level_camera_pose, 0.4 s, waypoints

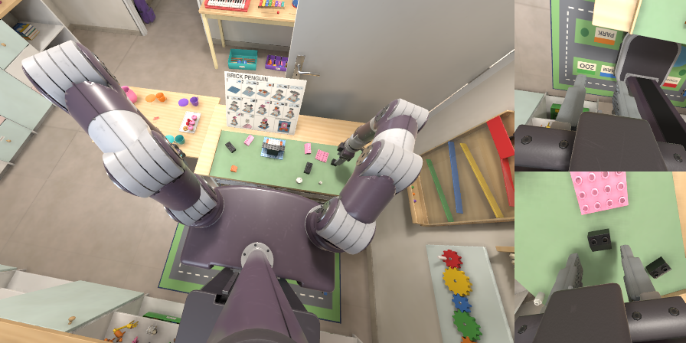R 436 826 394, -1 100 -1, 41 1 91, 49. L -335 689 293, 0 100 0, 99 0 -17, 36. Base. Camera 898, 0 93 36, 100 0 0
R609706348499600499541501591049 L416672323500600500599500483036 B500500500

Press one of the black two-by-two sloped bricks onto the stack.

R609707348500600499541501591049
